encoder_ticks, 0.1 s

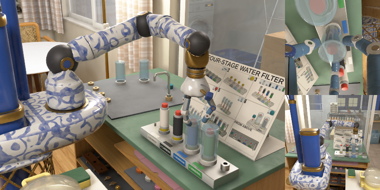R joints 4 73 -90 98 73 88 124, 350 -379 160, 1 1 -100, -71 71 0, 52, tips 0 -34 146, 31 11 146, -26 23 146. Torso joints 535. Base. Camera -338 -1121 659, 51 77 -38, 83 -55 -1
2089,2873,1028,3167,2881,3046,3455,52,0,-34,146,31,11,146,-26,23,146,535,0,0,2048

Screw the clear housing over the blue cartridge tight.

2076,2856,1013,3168,2861,3057,3407,65,0,-41,146,36,18,146,-35,23,146,534,0,0,2048
